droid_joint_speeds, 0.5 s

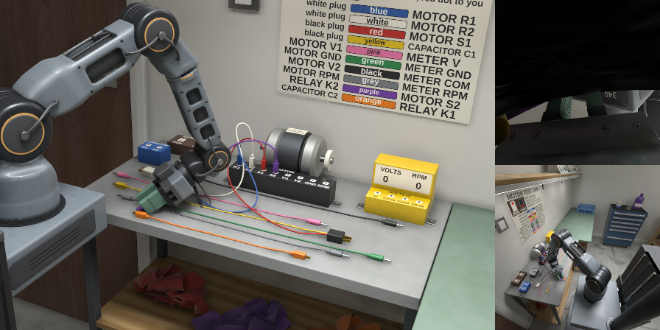R joints 28 57 101 13 79 6, 331 -97 822, -62 57 -53, -68 -73 0, 22. Torso joints 517. Base. Camera -733 -807 1492, 84 36 -41, 41 -91 3

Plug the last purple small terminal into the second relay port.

[0.00, 0.00, 0.00, 0.00, 0.00, 0.00, 1.00, 0.000, 0.000, 0.000, 0.000]
